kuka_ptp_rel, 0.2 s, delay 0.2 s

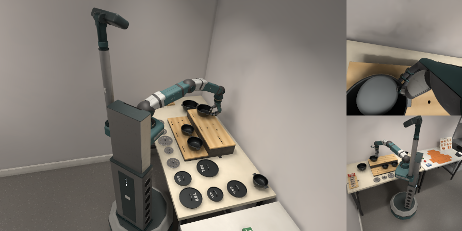R joints 25 69 46 65 57, 674 -240 149, -10 60 -79, 11 -79 -61, 4, tips 16 35 124, 24 56 126, 6 51 123. Torso joints 753. Base. Camera -831 -661 1151, 73 38 -57, 50 -86 7

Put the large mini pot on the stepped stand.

PTP_REL {A1 0.03, A2 0.34, A3 -0.78, A4 0.47, A5 -0.03}
GRIP(9.1)
SET_thumb({thumb_x 1.0, thumb_y -6.9, thumb_z 1.0})
SET_index({index_x 1.5, index_y 7.7, index_z 1.3})
SET_middle({middle_x 0.1, middle_y 4.2, middle_z -0.4})
